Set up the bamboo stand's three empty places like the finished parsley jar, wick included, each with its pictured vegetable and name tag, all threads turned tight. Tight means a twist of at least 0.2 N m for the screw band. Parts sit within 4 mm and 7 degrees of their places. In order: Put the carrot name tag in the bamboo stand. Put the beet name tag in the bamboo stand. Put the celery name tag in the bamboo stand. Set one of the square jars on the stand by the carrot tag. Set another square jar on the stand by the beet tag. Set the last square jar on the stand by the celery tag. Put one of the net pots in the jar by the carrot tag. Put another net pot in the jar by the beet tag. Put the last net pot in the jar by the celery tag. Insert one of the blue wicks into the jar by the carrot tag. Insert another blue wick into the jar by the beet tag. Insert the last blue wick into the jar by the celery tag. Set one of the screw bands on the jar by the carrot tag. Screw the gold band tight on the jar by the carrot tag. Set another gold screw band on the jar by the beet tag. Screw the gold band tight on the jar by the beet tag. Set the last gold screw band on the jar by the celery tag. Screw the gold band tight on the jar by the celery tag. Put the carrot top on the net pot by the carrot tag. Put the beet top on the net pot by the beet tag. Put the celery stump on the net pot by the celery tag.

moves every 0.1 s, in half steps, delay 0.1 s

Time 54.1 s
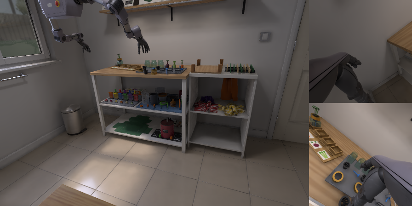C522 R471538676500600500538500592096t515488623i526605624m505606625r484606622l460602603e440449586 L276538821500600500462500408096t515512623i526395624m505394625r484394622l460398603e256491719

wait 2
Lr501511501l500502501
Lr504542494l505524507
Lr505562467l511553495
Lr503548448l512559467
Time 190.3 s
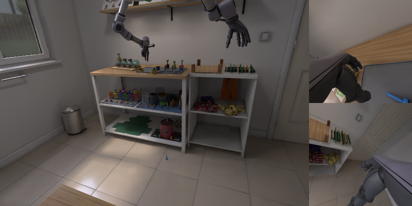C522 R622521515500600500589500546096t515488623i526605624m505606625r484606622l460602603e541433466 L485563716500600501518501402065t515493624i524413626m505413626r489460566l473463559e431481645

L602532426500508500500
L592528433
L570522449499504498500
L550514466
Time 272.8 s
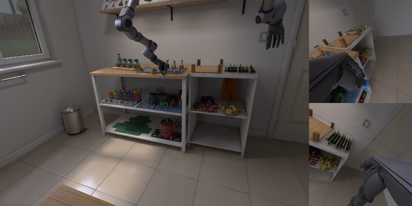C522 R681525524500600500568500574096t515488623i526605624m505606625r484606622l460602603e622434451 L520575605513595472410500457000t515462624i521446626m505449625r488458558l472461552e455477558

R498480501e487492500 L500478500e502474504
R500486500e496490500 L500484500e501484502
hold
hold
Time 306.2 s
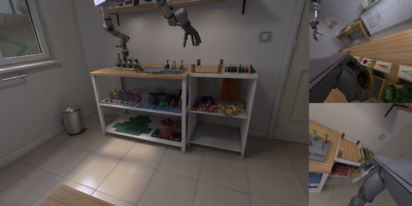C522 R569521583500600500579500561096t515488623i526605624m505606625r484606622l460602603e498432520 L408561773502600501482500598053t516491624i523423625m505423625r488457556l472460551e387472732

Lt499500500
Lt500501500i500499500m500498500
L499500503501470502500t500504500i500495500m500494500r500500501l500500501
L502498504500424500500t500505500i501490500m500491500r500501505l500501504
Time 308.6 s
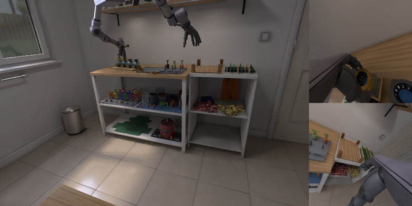C522 R569521583500600500579500561096t515488623i526605624m505606625r484606622l460602603e498432520 L408561774501600499523499403064t515493624i524413626m505414625r489460566l473462559e364483692

L501500497501378502500t500499500i500504500m500505500
L502498499499396503500i500505500m500505500
L502498499499438503500t500501500i500505500m500505500
Li500505500m500499500
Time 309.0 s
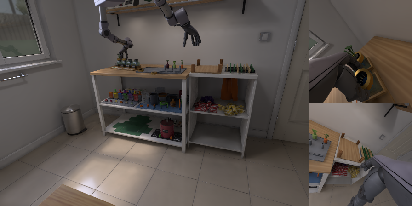C522 R569521583500600500579500561096t515488623i526605624m505606625r484606622l460602603e498432520 L408561774501600500587499450056t515490624i524419626m505420625r489460566l473462559e383487698

Lt501493500i500501500m500502499
Lt501484499i500504499m500506498r500500497l500500498
Lt501478498i499508499m500510498
L500500500500518500500i499510499r500500497l500500497
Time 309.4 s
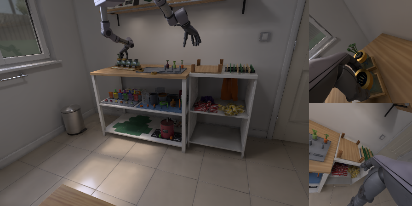C522 R569521583500600500579500561096t515488623i526605624m505606625r484606622l460602603e498432520 L408561774500600500591500458053t515489624i523420626m505421625r489460565l473462559e385487700

L499500503500562500500t501479497i499512499m500511498r500500497
L498500501500600500500r500500497l500500498
L498500501500618500500r500500497l500500498
L499500503502622499500r500499497l500500498
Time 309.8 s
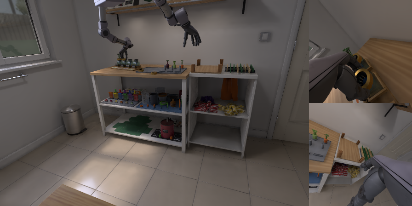C522 R569521583500600500579500561096t515488623i526605624m505606625r484606622l460602603e498432520 L408561774500600499569499428051t515488624i523421626m505421625r489460561l473462555e377486695

L501500502501622497500
L500500500501616497500r500499498l500499498
L500500500501608497500
L501500502502594499500
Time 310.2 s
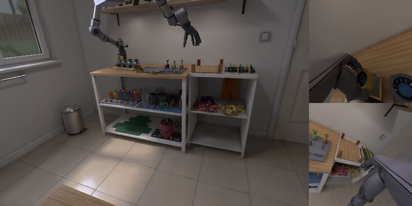C522 R569521583500600500579500561096t515488623i526605624m505606625r484606622l460602603e498432520 L408561774500600499490499400051t515488624i523421626m505422625r488459558l473462553e357480693

L501500502502588499500r500499499l500499499
L501500502499582498500
L501500502499578498500
L500500500499576498500
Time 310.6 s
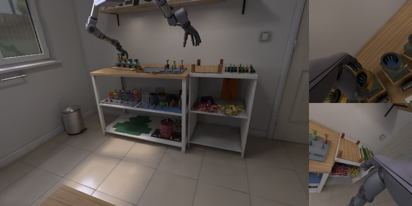C522 R569521583500600500579500561096t515488623i526605624m505606625r484606622l460602603e498432520 L408561774499600500433499426051t515488624i523421626m505422625r488458557l472461552e349473701

L500500500500576500500
L503500501500576500500
L503500501497580499500
L503500501497592499500
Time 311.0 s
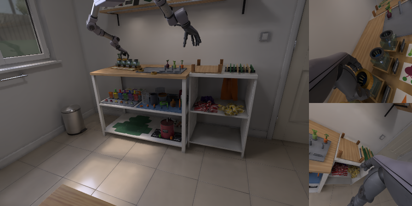C522 R569521583500600500579500561096t515488623i526605624m505606625r484606622l460602603e498432520 L408561774499600501404499471051t515488624i523421626m505422625r488458556l472461551e347467714

L503500501499606498500
L503500501499616498500
L503500501497620499500
L503500501498622501500
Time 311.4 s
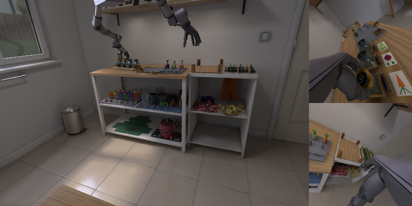C522 R569521583500600500579500561096t515488623i526605624m505606625r484606622l460602603e498432520 L408561774499600501408499540051t515488624i523421626m505422625r488458556l472461551e360468725

L504500498498620501500
L504500498498598501500
L502500499498576501500
L502500499499564503500t497479497r500499499l500499499
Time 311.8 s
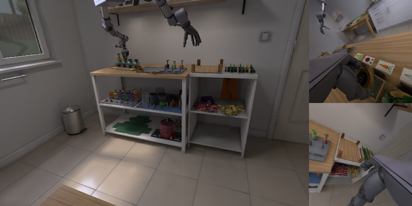C522 R569521583500600500579500561096t515488623i526605624m505606625r484606622l460602603e498432520 L408561774501600501464499593051t517488624i523421626m505422625r488458556l472461551e384472732

L500500500499556503500
L502500499498538501500
Lt495479497
hold
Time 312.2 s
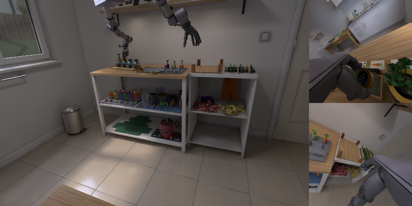C522 R569521583500600500579500561096t515488623i526605624m505606625r484606622l460602603e498432520 L409562774501600500501500600051t519488625i523420626m505423625r488457556l472460551e395472733

hold
Lt495484498i500509499m500506499
Lt498495500i500503500m500502500
Lt500501500i500499500m500499500
hold
Li500499500m500499500
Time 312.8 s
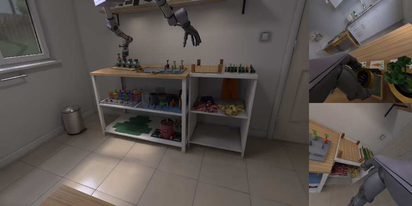C522 R569521583500600500579500561096t515488623i526605624m505606625r484606622l460602603e498432520 L409561774500600500502500600054t518489625i524419626m505422626r488457556l472460551e395472733

Lt500501500i500499500
Lt500503500i500497500m500497500
Lt499504500i500496500m500493500r500501503l500501502
Lt498502500r500503506l501502505
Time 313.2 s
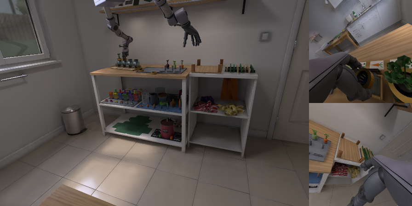C522 R569521583500600500579500561096t515488623i526605624m505606625r484606622l460602603e498432520 L408561774500600500502500600061t518492625i524416626m505417626r488457556l472460551e396472733

Lt497500500m500497500r500503507l501502506
Lr500501506l500502505
Lr500500504l500501504
Lt499499500r500500503
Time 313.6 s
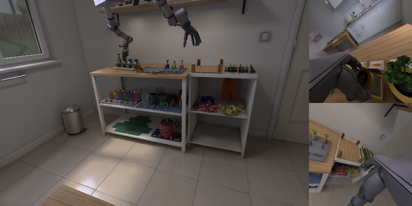C522 R569521583500600500579500561096t515488623i526605624m505606625r484606622l460602603e498432520 L408561774500600500503500600063t516493625i524414626m505414626r489460564l473463557e396472733

hold
hold
L498482501t500503500i500497500m500497500
L498462501
L497448499
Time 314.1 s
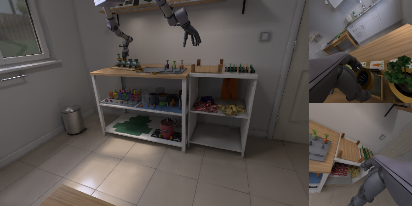C522 R569521583500600500579500561096t515488623i526605624m505606625r484606622l460602603e498432520 L409560774500600500502500600064t515492625i524414626m505414626r489460566l473463559e394472733

L501448497500500500500
L499458498
L499472498
L500486500
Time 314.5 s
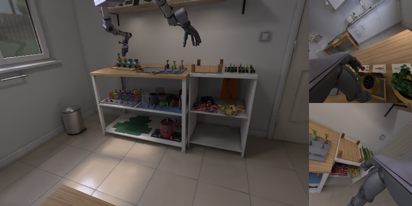C522 R569521583500600500579500561096t515488623i526605624m505606625r484606622l460602603e498432520 L408549774500600500503500600068t515495625i524412626m505412626r489460566l473463559e382472731

hold
L500500500
hold
B501499500
B503491500
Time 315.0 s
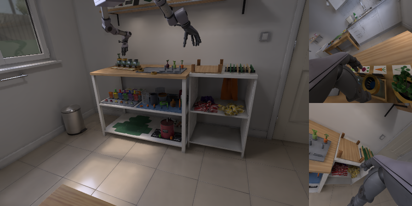C522 R569521583500600500579500561096t515488623i526605624m505606625r484606622l460602603e498432520 L408548774500600500503500600068t515495625i524412626m505412626r489460566l473463559e381472731

B506477500
B510461500
B514451500
B515447500
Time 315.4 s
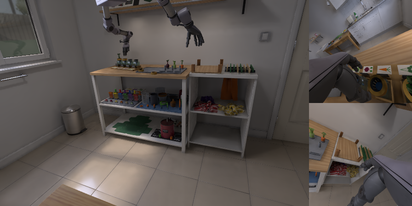C522 R576521578500600500579500561096t515488623i526605624m505606625r484606622l460602603e505432515 L415548769500600500502500600068t515495625i524412626m505412626r489460566l473463559e388472726

B514450500
B510462500
B506478500
hold
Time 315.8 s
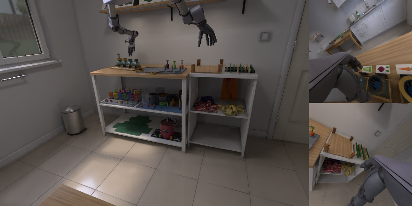C522 R593521565500600500579500561096t515488623i526605624m505606625r484606622l460602603e521432502 L432549756500600500503500600068t515495625i524412626m505412626r489460566l473463559e405472713

hold
hold
hold
hold
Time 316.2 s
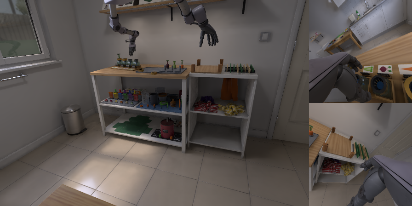C522 R594521564500600500579500561096t515488623i526605624m505606625r484606622l460602603e523432501 L433548755500600500503500600068t515495625i524412626m505412626r489460566l473463559e406472712

hold
L507504487500488500500t500502500i500498500m500498500
L514508470500474500500t500503500i500497500m500497500
L524516450500454500500
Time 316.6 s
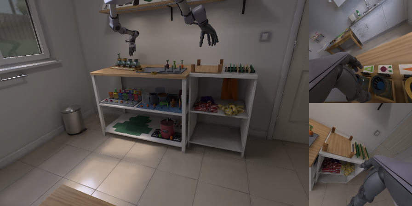C522 R594521564500600500579500561096t515488623i526605624m505606625r484606622l460602603e523432501 L434549754500600500500500600069t515495625i524411626m505411626r489460566l473463559e406472712

L534520434500438500500
L540522419500426500500
L544524410499420498500
L545530408499418498500
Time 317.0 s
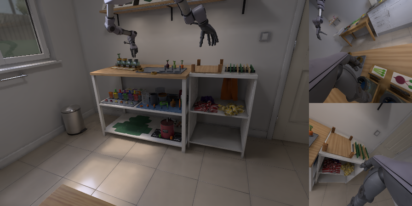C522 R594521564500600500579500561096t515488623i526605624m505606625r484606622l460602603e523432501 L440552742499600501460499592074t515497625i525409626m505409626r489460566l473463559e393474704

L546534409499418498500
L546540409499416498500
L544542410501418497500
L544544410501418497500
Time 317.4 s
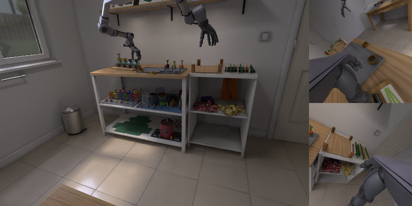C522 R594521564500600500579500561096t515488623i526605624m505606625r484606622l460602603e523432501 L451561721499600499412499547074t515497625i525409626m505409626r489460566l473463559e381478680

L545544412501420497500
L545542417502422499500
L542538423503428501500
L530528440503444501500
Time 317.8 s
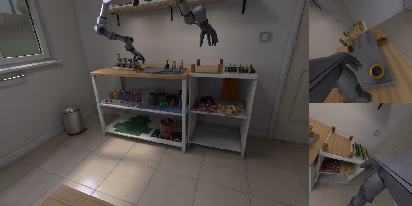C522 R594521564500600500579500561096t515488623i526605624m505606625r484606622l460602603e523432501 L458568705500600499400500500074t515497625i525409626m505409626r489460566l473463559e385482657

L519520459502462499500
L511510481502482499500
L504504491
hold
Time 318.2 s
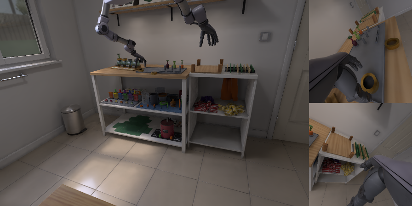C522 R594521564500600500579500561096t515488623i526605624m505606625r484606622l460602603e523432501 L463573696500600500405500470074t515497625i525409626m505409626r489460566l473463559e394482640

hold
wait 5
L499500503
hold
hold
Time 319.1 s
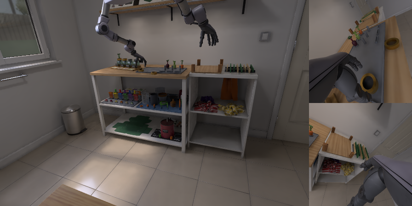C522 R594521564500600500579500561096t515488623i526605624m505606625r484606622l460602603e523432501 L463573696500600500404500470074t515497625i525409626m505409626r489460566l473463559e394482640

hold
L501520497500498500500t500499500m500502500
L501540497t500496500i500502500m500505500
L501550497
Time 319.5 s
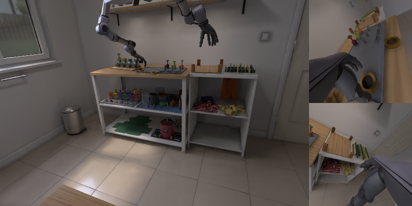C522 R594521564500600500579500561096t515488623i526605624m505606625r484606622l460602603e523432501 L463575696500600500405500470073t515497625i525409626m505410626r489460566l473463559e394482640

L501544502t500496500i500502500m500505500
L500526500501500502500t500496500i500502500m500505500
L500510500i500503500m500505500
Lt500496500m500505500
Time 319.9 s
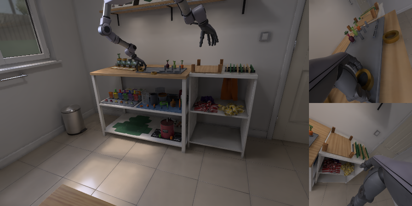C522 R594521564500600500579500561096t515488623i526605624m505606625r484606622l460602603e523432501 L463583696500600500405500470063t515492625i524412626m505417626r489460566l473463559e398484643

Lt500496500i500502500m500505500
L500500500t500496500i500503500m500505500
Lt500501500m500501500
Li500503500
Li500503500
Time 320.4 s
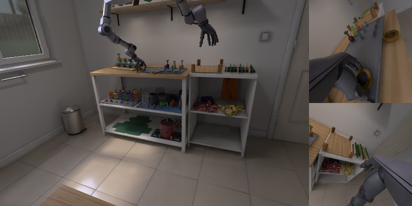C522 R594521564500600500579500561096t515488623i526605624m505606625r484606622l460602603e523432501 L463583696500600500405500470057t515491625i524417626m505420626r489460566l473463559e398484643

Li500503500
Li500504500
Li500504500
Li500505500
Li500501500m500501500
Lt500492500i500503499m500504499r500500499
Lt501485499i500506499m500507498r500500497l500500498
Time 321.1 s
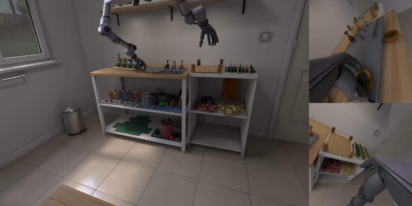C522 R594521564500600500579500561096t515488623i526605624m505606625r484606622l460602603e523432501 L463583696500600500405500470055t515492625i523421626m505421626r489460566l473463559e398484643

Lt501481498i499508499m500508498
Li499508499m500508498r500500497l500500497
L500498500t501482498i499511499m500510498r500500497
L499484503500496500500l500500498
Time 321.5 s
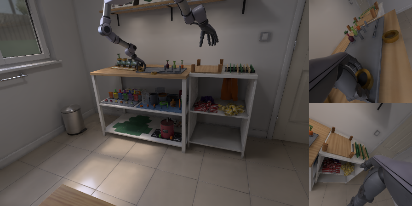C522 R594521564500600500579500561096t515488623i526605624m505606625r484606622l460602603e523432501 L463583696500600500405500470052t515489624i523421625m505422625r489460562l473463556e398484643

L496468506500492500500r500500497l500500498
L489462519500480500500
L481462534500464500500r500499497l500499498
L471458548500446500500
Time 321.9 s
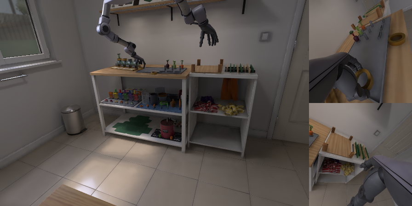C522 R594521564500600500579500561096t515488623i526605624m505606625r484606622l460602603e523432501 L461576699499600500410499456052t515489625i523422626m505423625r489460558l473462554e395482640

L464450561500432500500
L462448566502426499500i499510498r500499499l500499498
L462446571503422501500
L460446572503420501500
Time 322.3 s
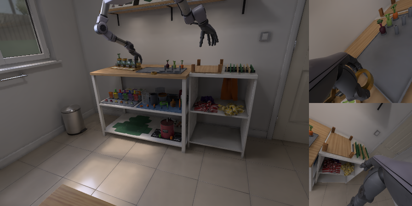C522 R594521564500600500579500561096t515488623i526605624m505606625r484606622l460602603e523432501 L454566711500600499438499422052t515489625i523422626m505423625r488458557l473461552e391481640

L459444574503418501500t502481498i499509499m500509498r500499499l500499499
L457450575501418502500
L459458574501420502500
L457472575501418502500
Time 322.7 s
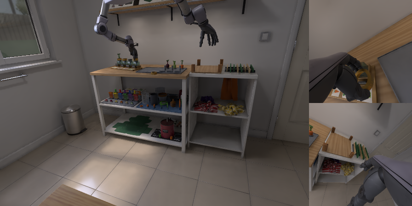C522 R594521564500600500579500561096t515488623i526605624m505606625r484606622l460602603e523432501 L446556726500600499490499400052t515489625i523422625m505423625r488457556l472460551e389481645

L457488574501416502500
L456496576501414502500
L457498575499418503500
L457500575499418503500
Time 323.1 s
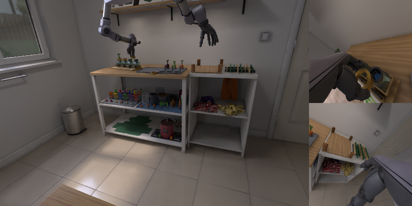C522 R594521564500600500579500561096t515488623i526605624m505606625r484606622l460602603e523432501 L437553741501600500547500412052t515489625i523422625m505423625r488457556l472460551e393485658

L457500575499418503500
L465500563499430503500
L472500550499444503500
L480504532498462501500
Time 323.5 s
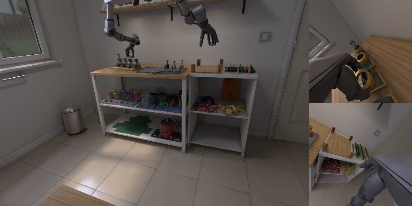C522 R594521564500600500579500561096t515488623i526605624m505606625r484606622l460602603e523432501 L429553755500600500585500448052t515489625i523422625m505423625r488457556l472460551e400486677

L487510522498474501500
L493510513498486501500
hold
hold
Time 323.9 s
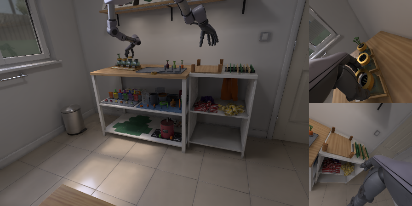C522 R594521564500600500579500561096t515488623i526605624m505606625r484606622l460602603e523432501 L427555759500600499593500462052t515489625i523422625m505423625r488457556l472460551e405485685

hold
L500500500
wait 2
L495502498504500491500t501480497i499510498
L487504497511500481500t501479497i499511499m500510498
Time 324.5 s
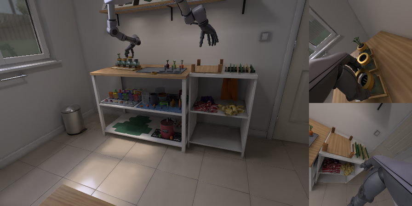C522 R594521564500600500579500561096t515488623i526605624m505606625r484606622l460602603e523432501 L427555759501600500593499462052t515489625i523422625m505423625r488457556l472460551e405485685

L482504496512500474500
L485504496511500472500t502478497
L489508496508500480500
L495514498504500491500
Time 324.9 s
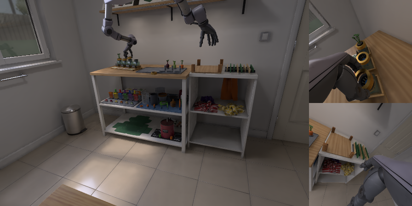C522 R594521564500600500579500561096t515488623i526605624m505606625r484606622l460602603e523432501 L424556758519598508591486462051t515489624i523422626m505423625r488457556l472460551e391482681

L507512501503500496500
L511506504500500500500
L508502503496500506500
L506502504494500514500
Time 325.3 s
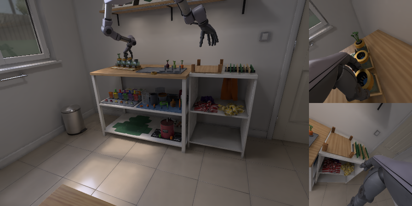C522 R594521564500600500579500561096t515488623i526605624m505606625r484606622l460602603e523432501 L426558759519598508591486462051t515489624i523422626m505423626r488457556l472460551e394483681

L508504503492500520500
L508504503492500520500
L506502504492500520500
L505504502494500519500
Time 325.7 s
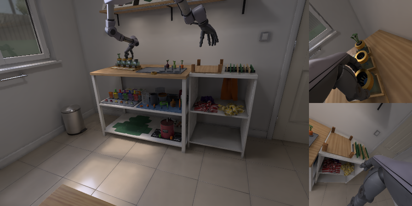C522 R594521564500600500579500561096t515488623i526605624m505606625r484606622l460602603e523432501 L426558759507600503592495462051t515489624i523422626m505423626r488457556l472460551e401484683

L504506500496500511500
L499506498
hold
hold
